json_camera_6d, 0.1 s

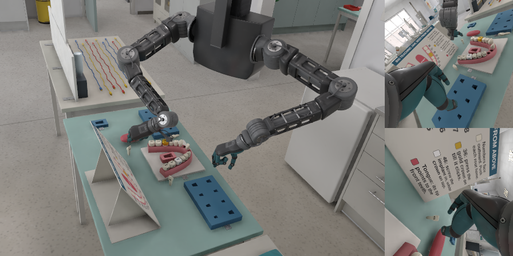R -263 55 1639, -35 31 88, -90 17 -41, 23, tips 15 21 124, 15 73 125, 7 43 74, -10 40 66. L 122 152 1440, -10 83 55, 99 13 -2, 29, tips 15 -16 125, 15 -76 126, 7 -44 75, -10 -40 66. Base. Camera 1082, 9 -83 -55
{"right": {"position": [-0.263, 0.055, 1.639], "rotation": [0.275, 0.937, -0.217, -0.895, 0.167, -0.414], "gripper": 0.023, "thumb": [0.015, 0.021, 0.124], "index": [0.015, 0.073, 0.125], "middle": [0.007, 0.043, 0.074], "ring": [-0.010, 0.040, 0.066]}, "left": {"position": [0.122, 0.152, 1.440], "rotation": [0.083, -0.542, 0.836, 0.992, 0.128, -0.016], "gripper": 0.029, "thumb": [0.015, -0.016, 0.125], "index": [0.015, -0.076, 0.126], "middle": [0.007, -0.044, 0.075], "ring": [-0.010, -0.040, 0.066]}, "base": [0.000, 0.000, 0.000]}

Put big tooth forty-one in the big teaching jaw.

{"right": {"position": [-0.272, 0.052, 1.647], "rotation": [0.086, 0.885, -0.458, -0.983, 0.001, -0.182], "gripper": 0.023, "thumb": [0.015, 0.021, 0.124], "index": [0.015, 0.073, 0.125], "middle": [0.007, 0.043, 0.074], "ring": [-0.010, 0.040, 0.066]}, "left": {"position": [0.122, 0.151, 1.440], "rotation": [0.083, -0.542, 0.836, 0.992, 0.128, -0.016], "gripper": 0.029, "thumb": [0.015, -0.016, 0.125], "index": [0.015, -0.076, 0.126], "middle": [0.007, -0.044, 0.075], "ring": [-0.010, -0.040, 0.065]}, "base": [0.000, 0.000, 0.000]}
